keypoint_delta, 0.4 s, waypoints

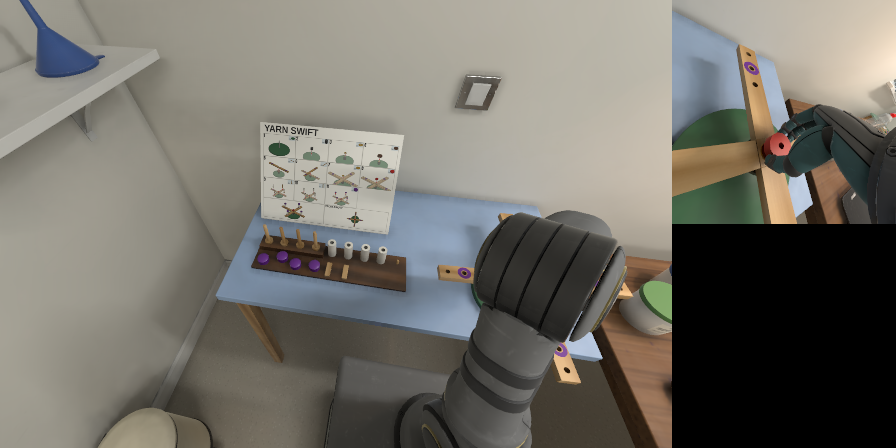R 476 567 324, -2 100 0, 82 2 57, 27, tips 14 21 104, 19 61 105, 3 60 105. Base. Camera 683, 0 76 65, 100 0 0

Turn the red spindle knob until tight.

R499498501513500533498499464t500518495i498485496m501492497 B500500500
